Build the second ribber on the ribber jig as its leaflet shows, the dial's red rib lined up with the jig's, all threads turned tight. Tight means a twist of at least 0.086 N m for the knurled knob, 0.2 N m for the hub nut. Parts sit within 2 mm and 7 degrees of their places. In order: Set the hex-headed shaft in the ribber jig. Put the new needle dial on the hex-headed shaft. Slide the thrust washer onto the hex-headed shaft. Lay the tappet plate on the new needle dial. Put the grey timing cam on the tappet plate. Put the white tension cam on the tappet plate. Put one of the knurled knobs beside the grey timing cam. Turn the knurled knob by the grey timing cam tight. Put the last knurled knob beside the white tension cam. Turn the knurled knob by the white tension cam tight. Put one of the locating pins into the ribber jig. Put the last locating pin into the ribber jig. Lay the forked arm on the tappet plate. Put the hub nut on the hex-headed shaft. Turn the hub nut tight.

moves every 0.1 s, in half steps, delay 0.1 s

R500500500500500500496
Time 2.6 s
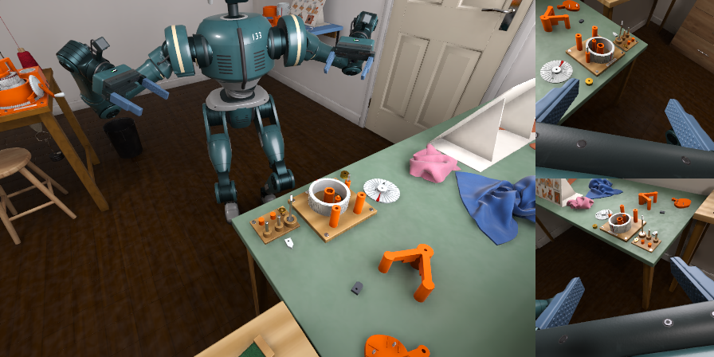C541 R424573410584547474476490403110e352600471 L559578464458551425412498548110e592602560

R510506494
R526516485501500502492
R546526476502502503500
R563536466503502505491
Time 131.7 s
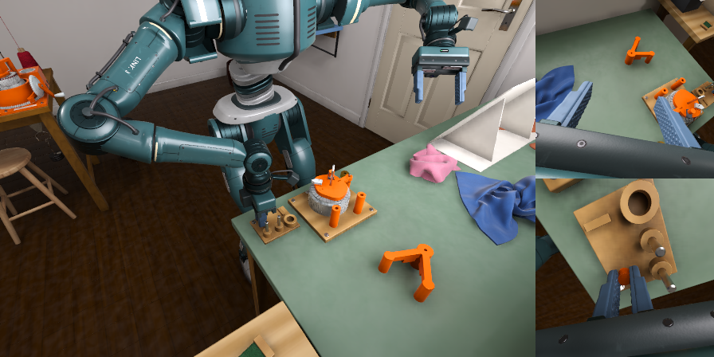C541 R491638364500600499537499407014e423555349 L601573398489564424401500514079e618530514

R527428515500444500500
R536444519500432500500
R537470520500428500500
R540482521500426500500
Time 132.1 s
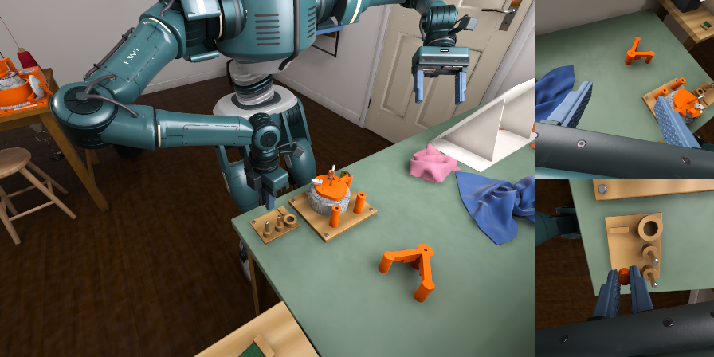C541 R496625366501600499568499427014e428549346 L601573398489564424401500514079e618530514

R540484521502426499500
R540484521502426499500
R537484520500426500500e554484485
R537484520500426500500
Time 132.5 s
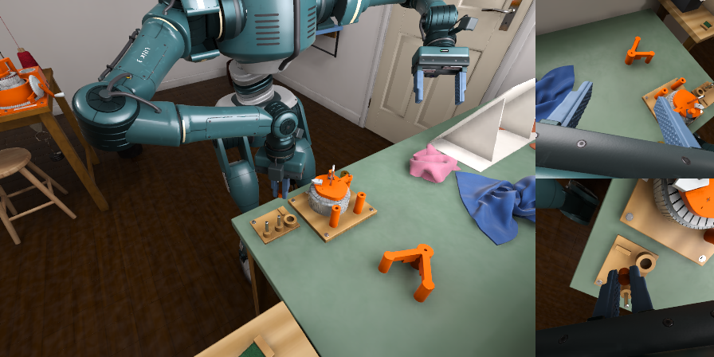C541 R505621371501600500597499475014e438548342 L601573398489564424401500514079e618530514

R539484519500426500500
R539484519500426500500
R538484522500426500500
R538484522500426500500
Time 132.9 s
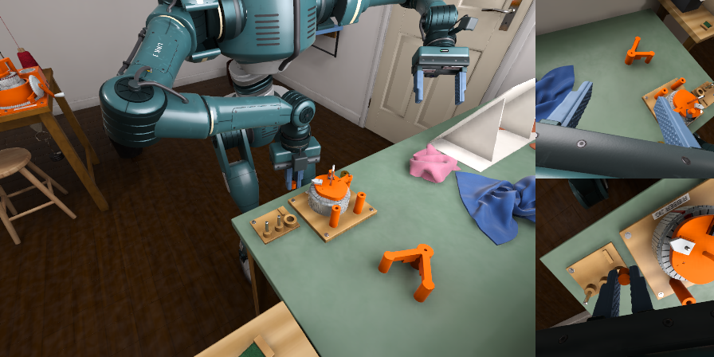C541 R514617375500600500595500530014e450544340 L601573398489564424401500514079e618530514

R539484519500426500500
R539486519502426499500
R539490519501426497500
R537500520499430498500
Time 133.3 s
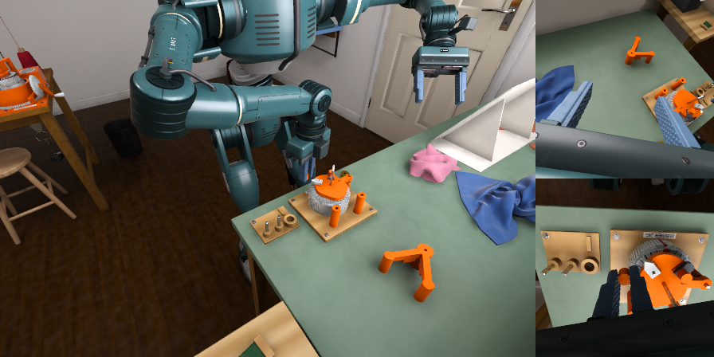C541 R522614380500600500565500576014e462541340 L601573398489564424401500514079e618530514

R533510518499438498500
R526514513500452500500
R517512509500466500500
R507506505500482500500
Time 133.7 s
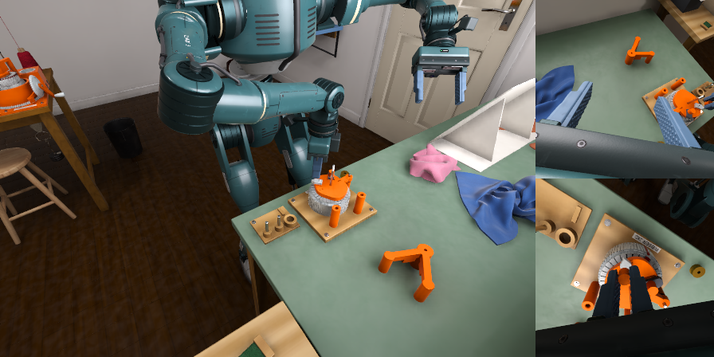C541 R529615383500600499524501597014e471541342 L601573398489564424401500514079e618530514

hold
hold
R500500500
R502504496
R504508495
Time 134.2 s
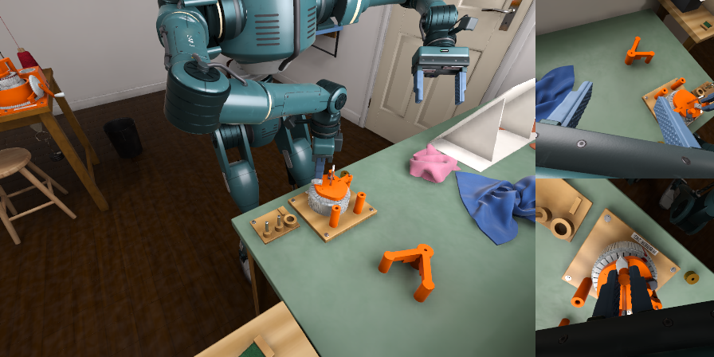C541 R530616384500600499516501599014e473541342 L601573398489564424401500514079e618530514

R504510495
R504508495499502498500
R502506496
R503506498500500500500
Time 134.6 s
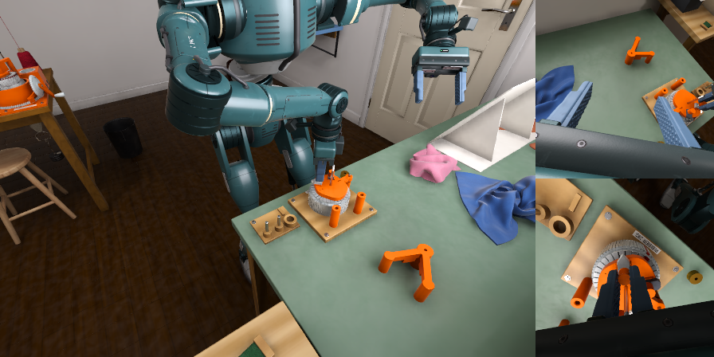C541 R531618383500600499516501599014e473542342 L601573398489564424401500514079e618530514

R503506498
R500506500
hold
R500504500
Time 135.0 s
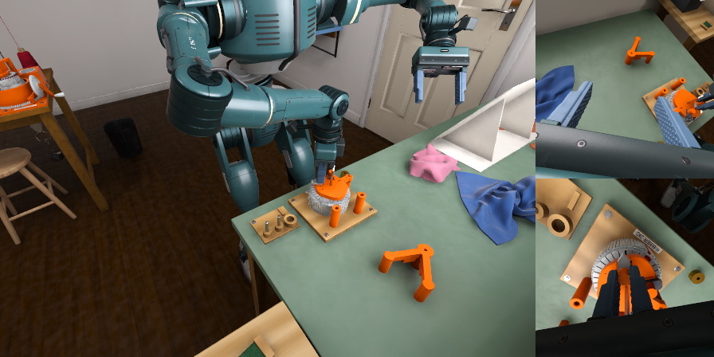C541 R532619382500600499516501599014e473542342 L601573398489564424401500514079e618530514

hold
hold
hold
R500500500500546500500
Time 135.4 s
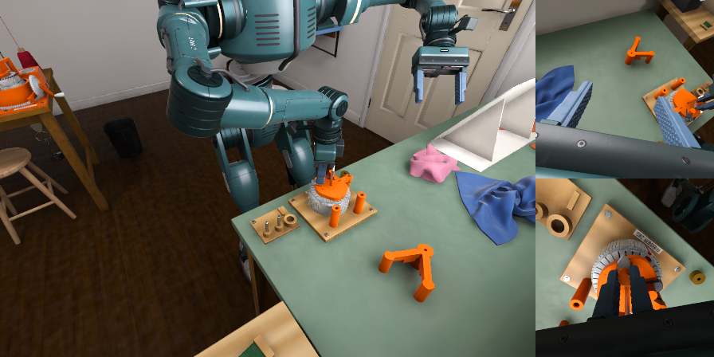C541 R532619382500600499517501599014e473543342 L601573398489564424401500514079e618530514

R500500500500592500500
R500500500500606500500
R500500500500608500500
R503500501500610500500
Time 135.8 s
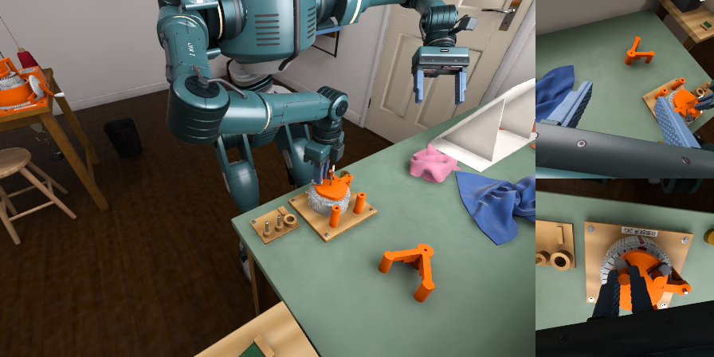C541 R532620382500600499572501570014e472546343 L601573398489564424401500514079e618530514

R503500501500610500500
R503500501499610498500
R503500501499608498500e491520505
R503500501501608497500
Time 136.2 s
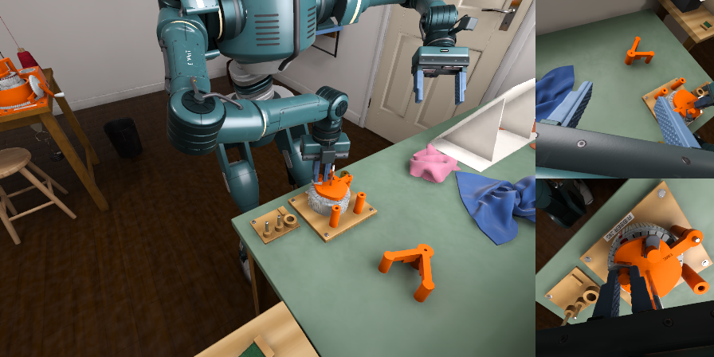C541 R531620382500600499600500494014e469552344 L601573398489564424401500514079e618530514

R504500500501608497500
R505500501501610497500
R505500501501610497500
R505500501501610497500
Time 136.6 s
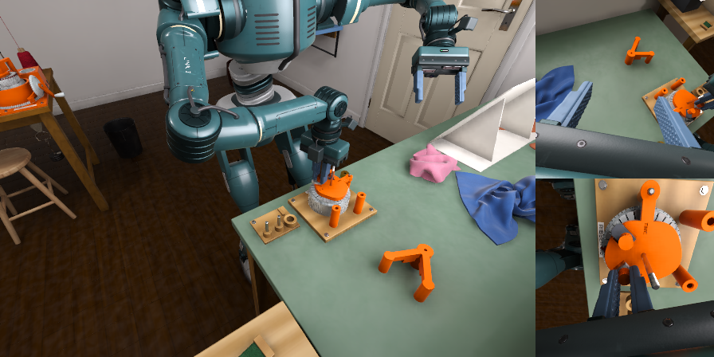C541 R531620382500600499564499423014e467557346 L601573398489564424401500514079e618530514

R505500501499610498500
R505500501499608498500
R507500500501610497500
R506500499501608497500
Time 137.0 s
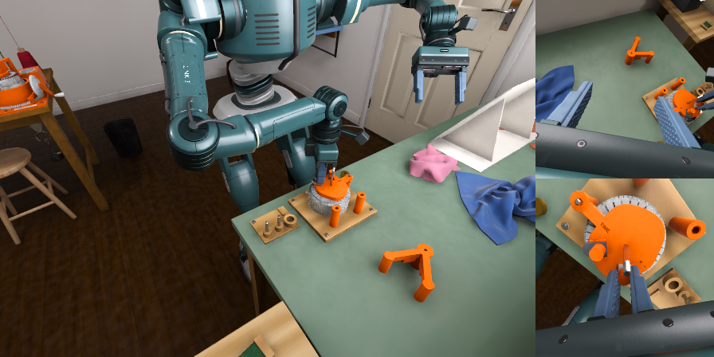C541 R531620383499600499488499401014e465564348 L601573398489564424401500514079e618530514

R506500499501608497500
R506500499499610498500
R506500499499610498500
R506500499501608497500
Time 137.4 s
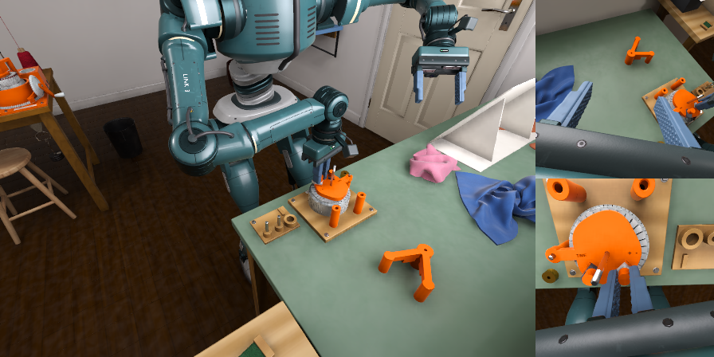C541 R531620383499600499419499441014e464571352 L601573398489564424401500514079e618530514

R506500499501610497500
R504500500499608498500e499514510
R504500500499602498500
R504500500499564498500e500506504
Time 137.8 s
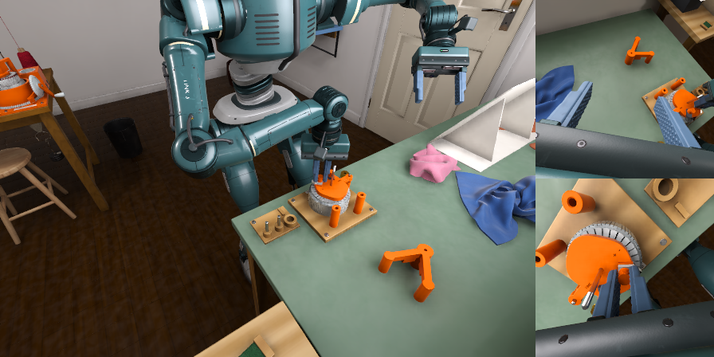C541 R531620383499600499400500508014e463577356 L601573398489564424401500514079e618530514

R504500500499522498500
hold
hold
R500500500500500500500
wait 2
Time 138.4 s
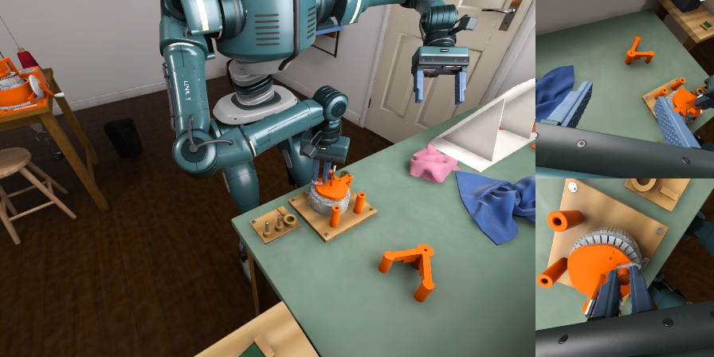C541 R531620383499600499407500537014e463577357 L601573398489564424401500514079e618530514

hold
R502500499500500500510
R502500499500500500508
hold
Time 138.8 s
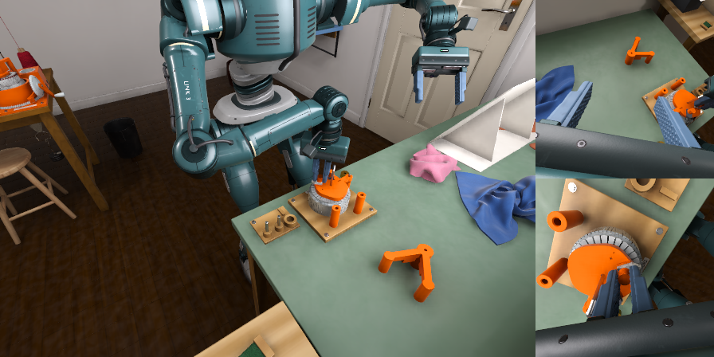C541 R531620383499600499407500537019e463577357 L601573398489564424401500514079e618530514

hold
R498500501500496500500
R500500500500460500500
R503500501502416499500
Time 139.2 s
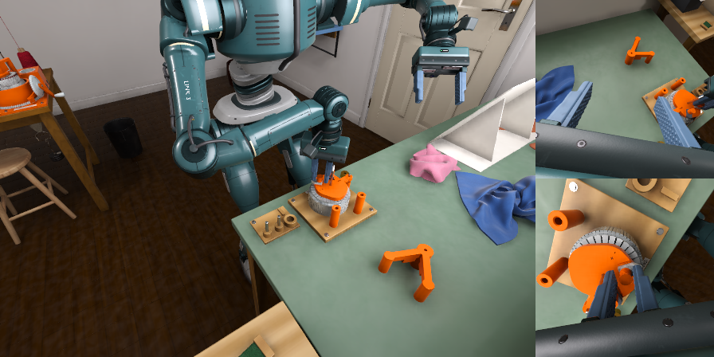C541 R531620383499600499405500533022e463577357 L601573398489564424401500514079e618530514

R503500501502392499500
R500500500499388498500
R503498501499386498500
R504498507500384500500
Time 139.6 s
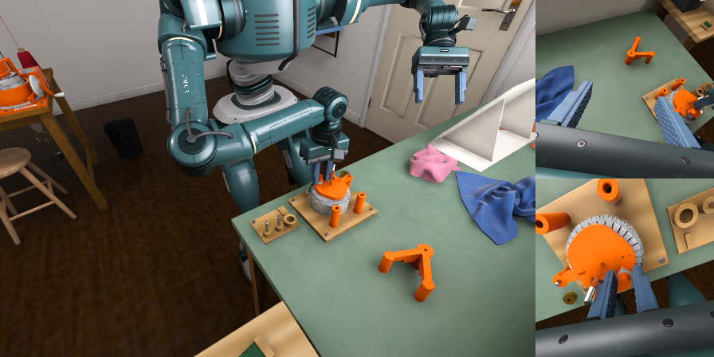C541 R531620382500600499406499466021e463571352 L601573398489564424401500514079e618530514

R501500502500386500500
R499500498500386500500
R499500498500386500500
R498500501500386500500
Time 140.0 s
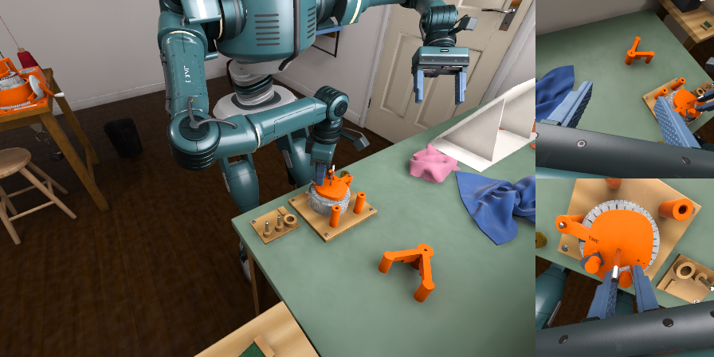C541 R532620382500600498476499403022e466563348 L601573398489564424401500514079e618530514

R498500501500386500500
R500500500500386500500
R500500500500384500500
R500500500500386500500
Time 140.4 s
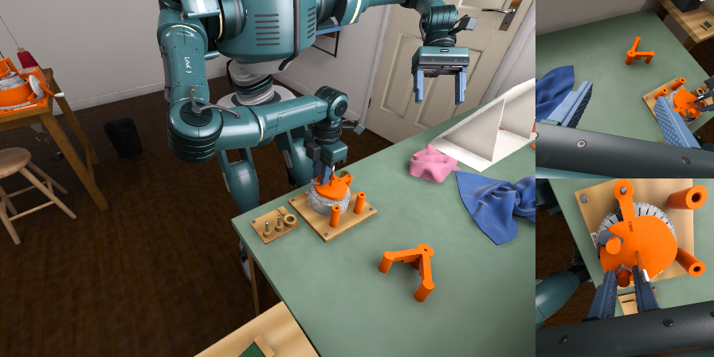C541 R532620382500600499557499418022e468557345 L601573398489564424401500514079e618530514

R500500500500388500500
R501500502502386499500
R502500511503384501500
R503500517503382501500
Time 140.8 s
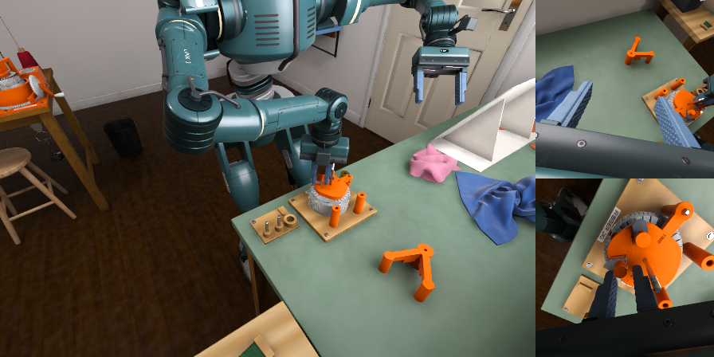C541 R531620382501600500599499489022e469550343 L601573398489564424401500514079e618530513

R501500502498386501500
R501500497500386500500
R500500500500386500500
R500500500500388500487
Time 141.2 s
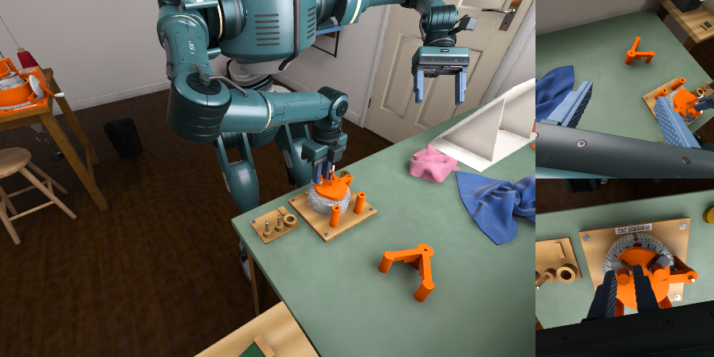C541 R532620383500600499574500568022e472545343 L601573398489564424401500514079e618530514

R500500500500424500500
R500500500500468500500
hold
R500500500500504500500
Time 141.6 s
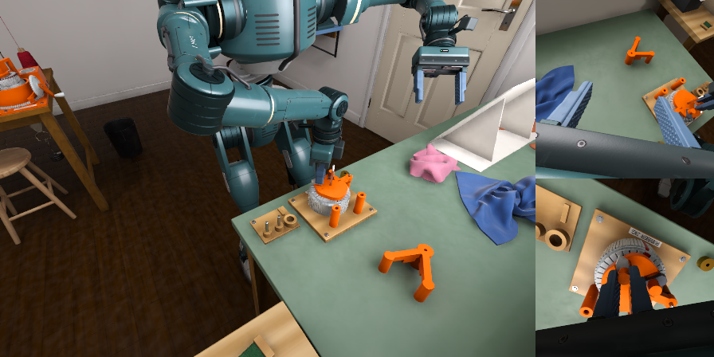C541 R532620383500600499536501593013e474542342 L601573398489564424401500514079e618530514

R500500500500540500495
R500498500500584500500
R500498500500608500500
R500500500500612500500
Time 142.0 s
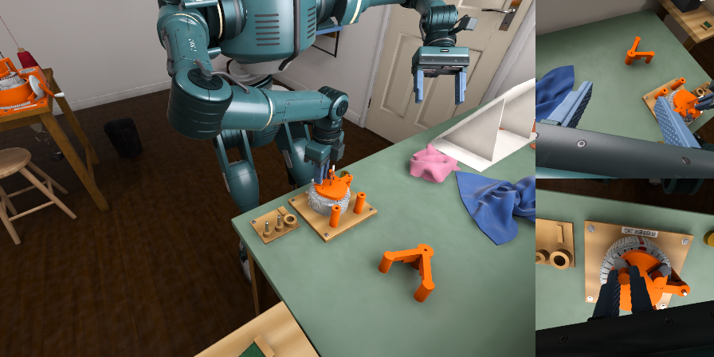C541 R532620383500600499570501571013e473544343 L601573398489564424401500514079e618530514

R502500499500614500500e489520502
R502500499499616498500
R503500501499616498500
R503500501499614498500
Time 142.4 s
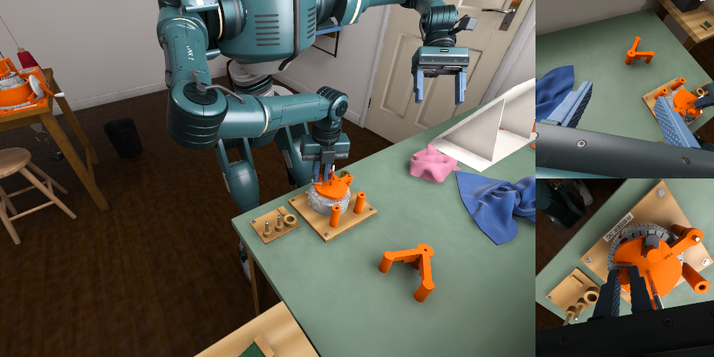C541 R531620382500600499600500493013e471549343 L601573398489564424401500514079e618530514

R504500502501614497500
R504500502501614497500
R505500501501614497500
R505500501499614498500
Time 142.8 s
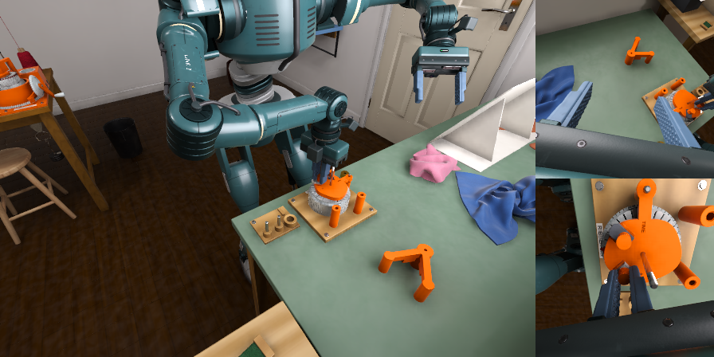C541 R531620382500600499568499427013e468555345 L601573398489564424401500514079e618530514

R505498501499614498500
R505498501501614497500
R507500500501612497500
R507500500501614497500
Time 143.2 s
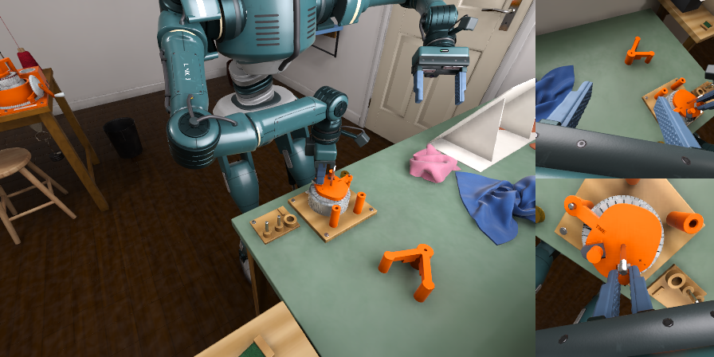C541 R531620382499600499479499402013e466562347 L601573398489564424401500514079e618530514

R507500500501616497500
R507500500501614497500
R506498499499614498500
R506498499499614498500
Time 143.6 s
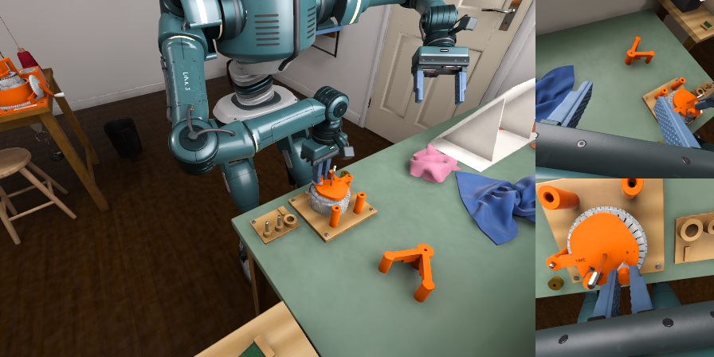C541 R531620383499600499412499452013e464569351 L601573398489564424401500514079e618530514

R506498499499614498500e493530520
R506500499498610497500
R503500498498576497500
R503498498501532497500
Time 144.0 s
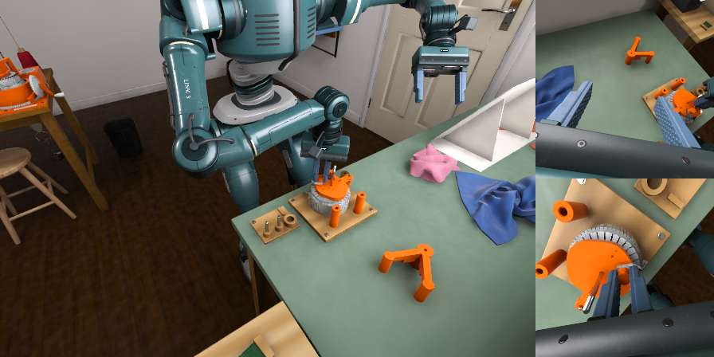C541 R531620383499600499405499530013e463576356 L601573398489564424401500514079e618530514

hold
hold
R503498498499498498510
R503498498499498498508
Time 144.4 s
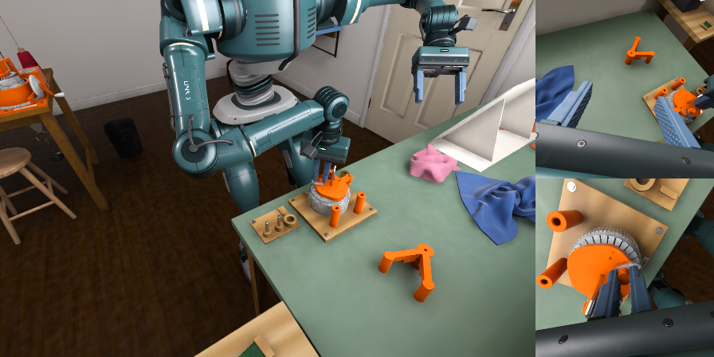C541 R531620383499600500407499537013e463577357 L601573398489564424401500514079e618530514

hold
hold
R501500502499496498500
R501500502499462498500
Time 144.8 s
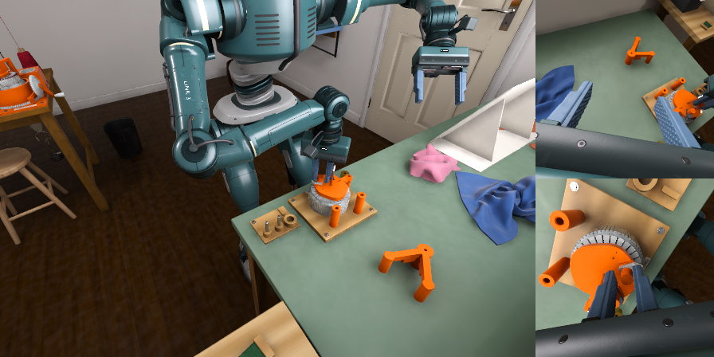C541 R532620382500600499407500536021e463577357 L601573398489564424401500514079e618530514

R500500500500416500500
R499500498498390501500
R498502501500386500500
R502500503500386500500
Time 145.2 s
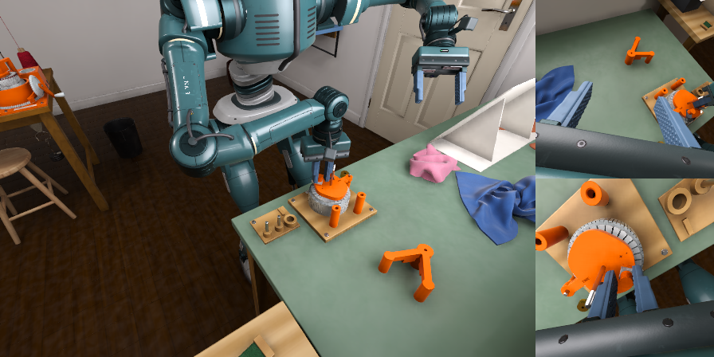C541 R531620382500600498403499475020e463572353 L601573398489564424401500514079e618530514

R503500505500386500500
R500500500500384500500
R497500499500386500500
R500500500500386500500
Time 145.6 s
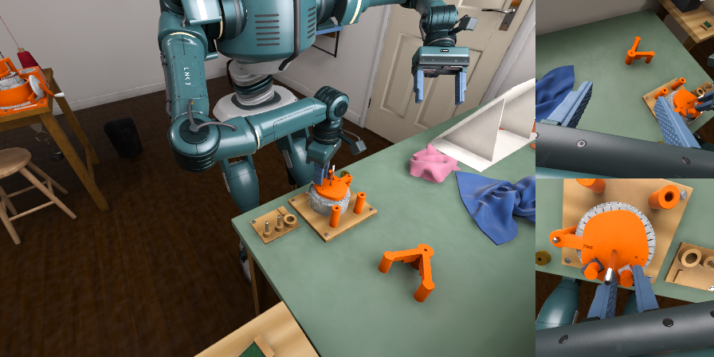C541 R532620382500600499455499411021e465565349 L601573398489564424401500514079e618530514

R501500502500386500500
R500500500500386500500
R498500501500384500500
R500500500500386500500
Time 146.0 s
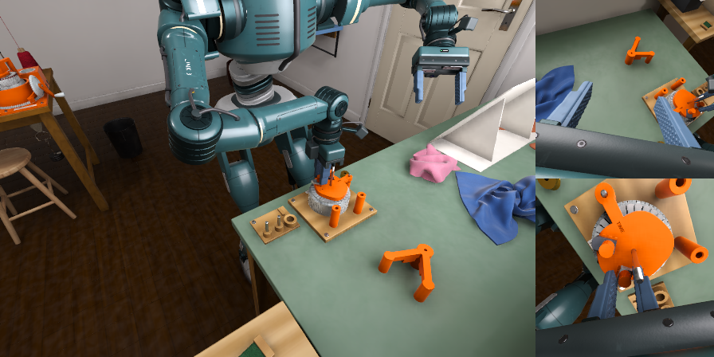C541 R532620383500600498528499404021e467558346 L601573398489564424401500514079e618530514

R500500500500386500500
R500500500500388500500
R499500503503386501500
R503500510503384501500
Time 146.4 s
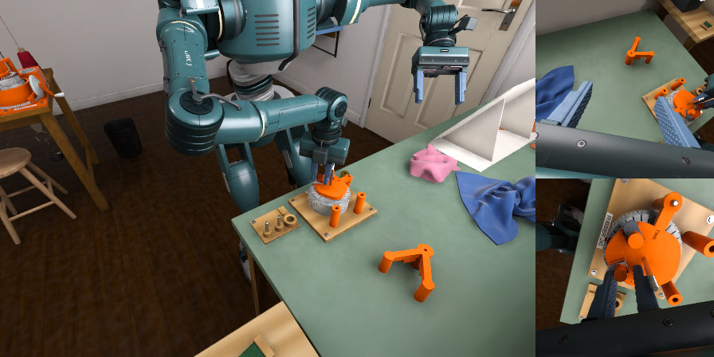C541 R531620381500600498594499467021e469552344 L601573398489564424401500514079e618530514

R503500505500384500500
R500500500500386500500
R500500500500384500500
R498500501500386500500
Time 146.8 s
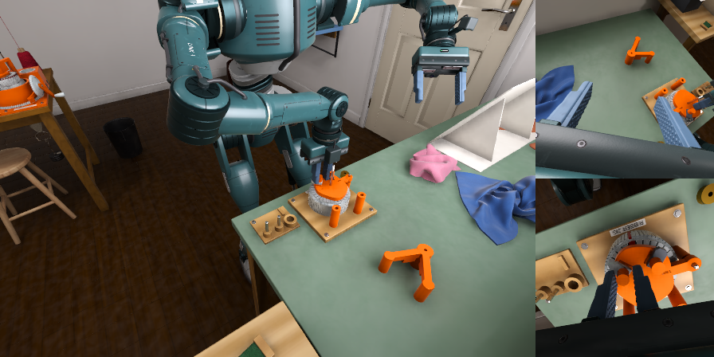C541 R532620383500600499586500551021e472546343 L601573398489564424401500514079e618530514

R500500500500390500487
R500500500500424500500
R499500498500470500500
hold
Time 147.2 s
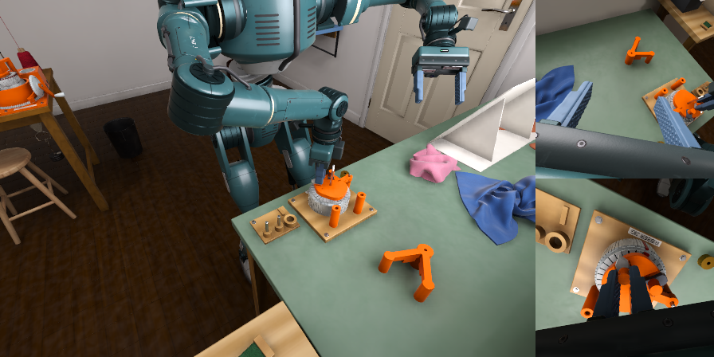C541 R532620383500600499537501593013e474542342 L601573398489564424401500514079e618530514

R500500500500504500500
R500500500500538500500e500500500
R500500500500584500500
R500500500500608500500
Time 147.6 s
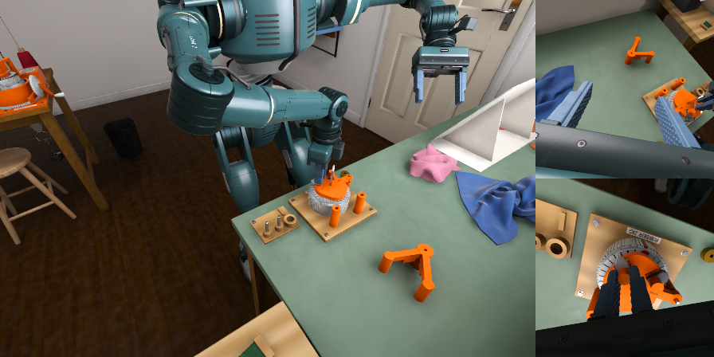C541 R532620383500600499554501584013e474542342 L601573398489564424401500514079e618530514

R500500500500614500500
R502500499500614500500
R502500499500616500500
R503500501500614500500
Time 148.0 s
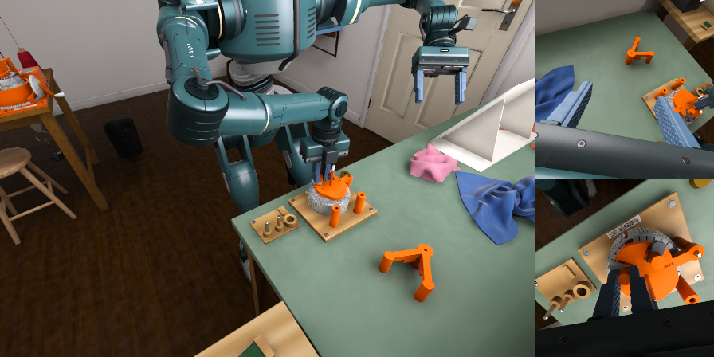C541 R531620382500600499599500515013e471547343 L601573398489564424401500514079e618530514

R503500501499614498500
R503500501499614498500
R504500502499614498500
R505500501501614497500
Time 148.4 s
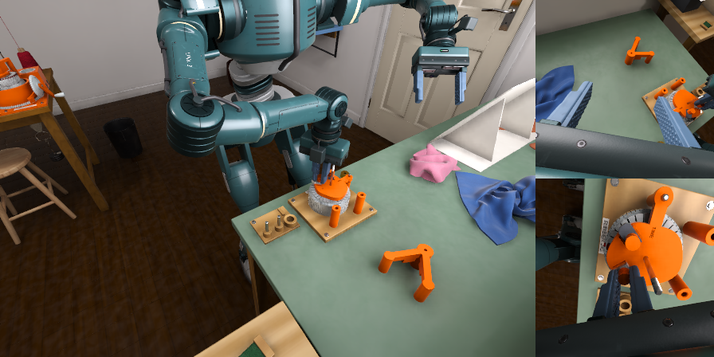C541 R531620382500600499576499435013e469553344 L601573398489564424401500514079e618530514

R505500501501614497500
R505500501501614497500
R505500501501614497500
R507500500501614497500
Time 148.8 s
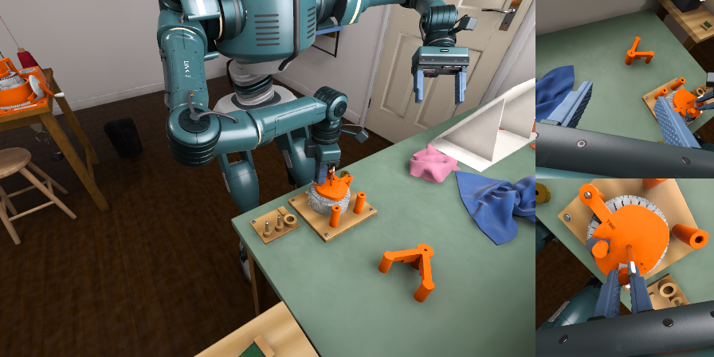C541 R531620383499600499500499400013e467560346 L601573398489564424401500514079e618530514

R507500500501614497500
R507500500501614497500
R507500500501614497500
R506500499501612497500
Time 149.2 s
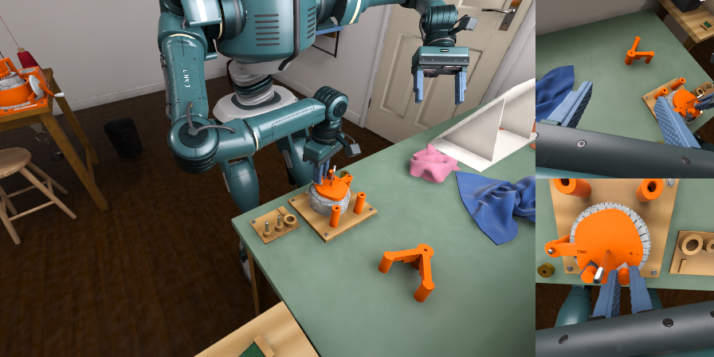C541 R531620383499600499432499427013e465567350 L601573398489564424401500514079e618530514

R506500499499614498500e494528517
R506498499499614498500
R504498500501612497500
R504498500501576497500
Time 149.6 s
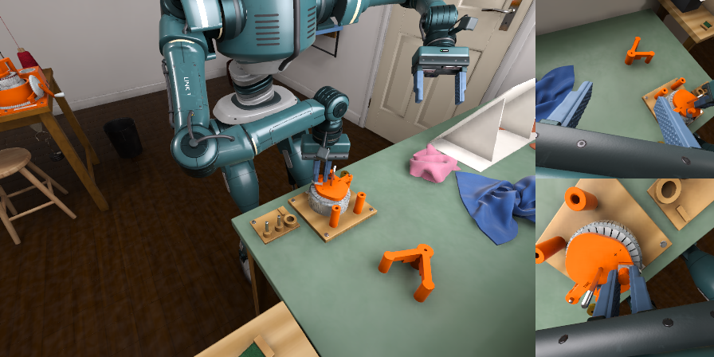C541 R531620383499600499401499514013e463574354 L601573398489564424401500514079e618530514

R504498500499530498500
R504500500499506498500
hold
R500500500500500500500
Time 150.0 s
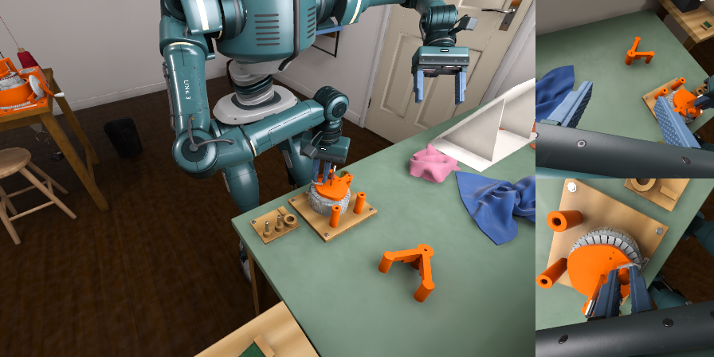C541 R531620383499600499407500537013e463577356 L601573398489564424401500514079e618530514

hold
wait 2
R500500500500500500510
R500500500500500500508
R500500500500498500500
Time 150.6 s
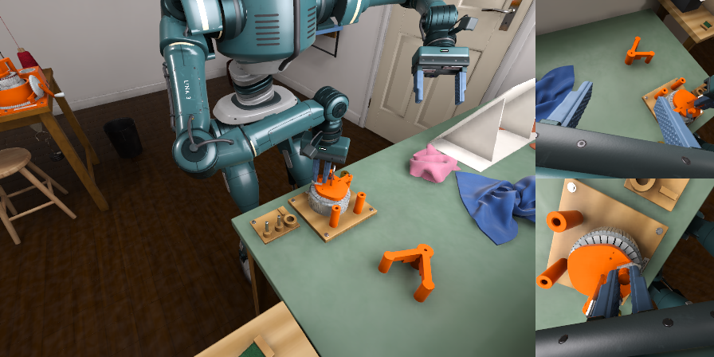C541 R531620383499600499407499537014e463577357 L601573398489564424401500514079e618530514

R502500499499468498500
R503500501501424497500
R502498499500396500500
R500500500500386500500
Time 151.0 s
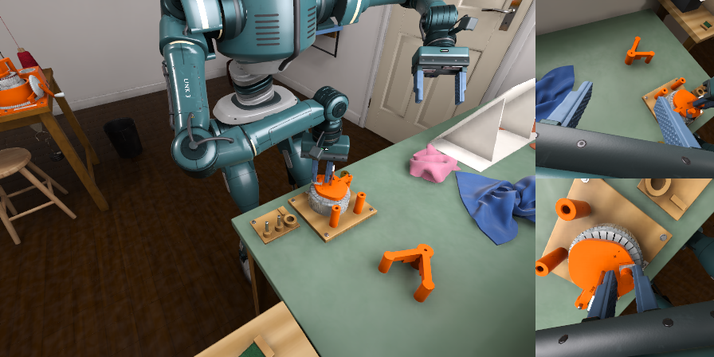C541 R532620383500600499401500511021e463574355 L601573398489564424401500514079e618530514

R501500502500384500500
R504500507502386499500
R501500502500386500500
R499500498500386500500
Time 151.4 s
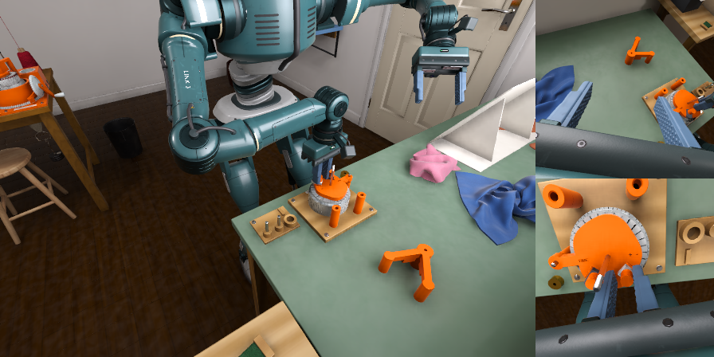C541 R532620383500600499419499441021e465567350 L601573398489564424401500514079e618530514

R499500498500386500500
R500500500500384500500
R500500500500384500500
R498500501500386500500
